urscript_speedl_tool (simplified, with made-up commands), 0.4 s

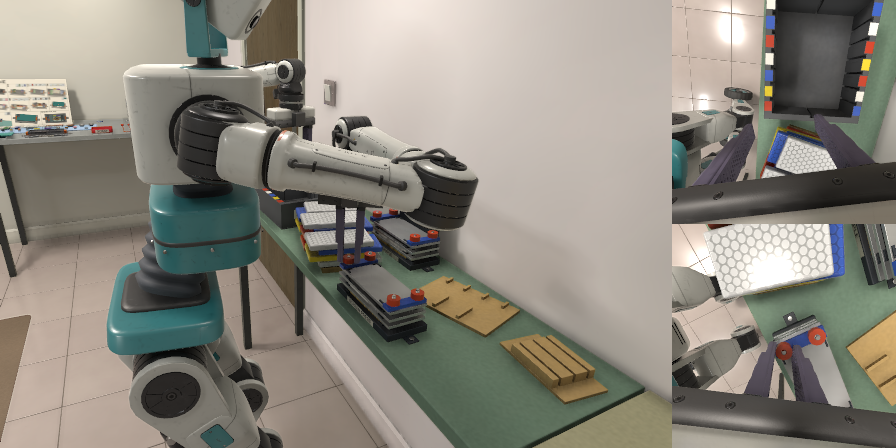R 37 412 851, 0 100 0, 99 0 -12, 24. L -117 323 1229, 0 100 0, 77 0 64, 91. Base. Camera 500, 1 37 93, 100 -2 0

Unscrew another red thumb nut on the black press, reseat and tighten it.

right: speedl(in_tool([0.000, -0.001, -0.001, 0.00, 0.00, -2.21]), a=5)
right: rq_move(219)
left: speedl(in_tool([0.000, 0.000, 0.000, 0.00, 0.00, 0.00]), a=5)
left: rq_move(74)
set_base([0.000, 0.000, 0.000])
